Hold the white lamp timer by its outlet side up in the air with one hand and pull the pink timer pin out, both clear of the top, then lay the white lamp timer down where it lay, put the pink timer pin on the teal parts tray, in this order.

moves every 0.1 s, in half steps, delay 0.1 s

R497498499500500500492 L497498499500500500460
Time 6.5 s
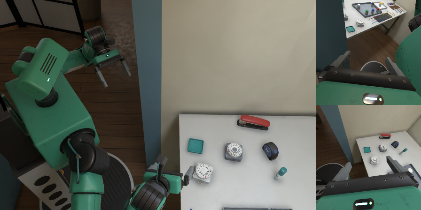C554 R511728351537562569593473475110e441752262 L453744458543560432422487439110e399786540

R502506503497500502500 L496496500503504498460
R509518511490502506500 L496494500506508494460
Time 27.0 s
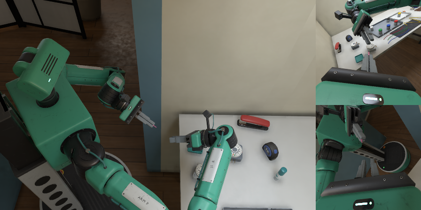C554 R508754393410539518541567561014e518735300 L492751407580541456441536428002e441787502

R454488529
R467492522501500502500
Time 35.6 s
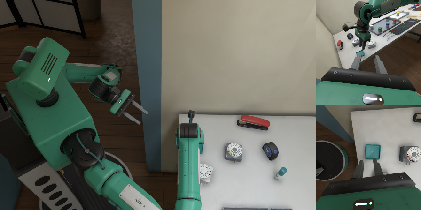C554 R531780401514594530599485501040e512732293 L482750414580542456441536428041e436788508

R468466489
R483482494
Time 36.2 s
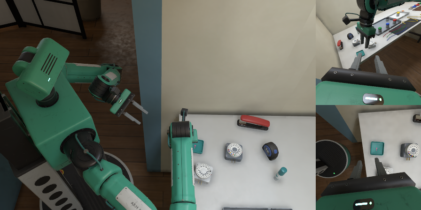C554 R525775399514594530599485501040e511731291 L482750414580542456441536428041e436788508

hold
hold
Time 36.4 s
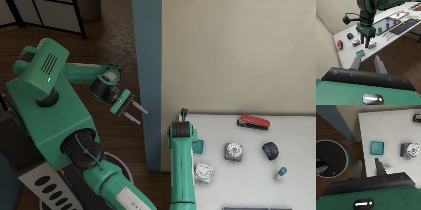C554 R525775399514594530599485501040e511731291 L482750414580542456441536428041e436788508

hold
hold
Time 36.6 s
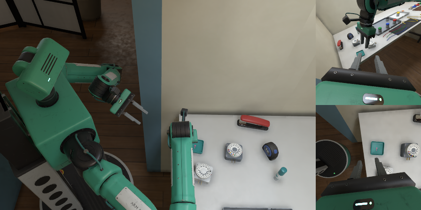C554 R525775399514594530599485501040e511731291 L482750414580542456441536428041e436788508

hold
hold
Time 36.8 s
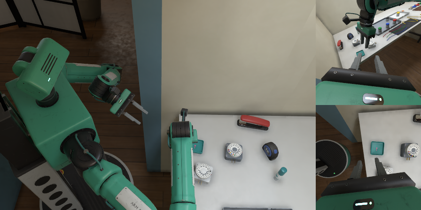C554 R525775399514594530599485501040e511731291 L482750414580542456441536428041e436788508

done
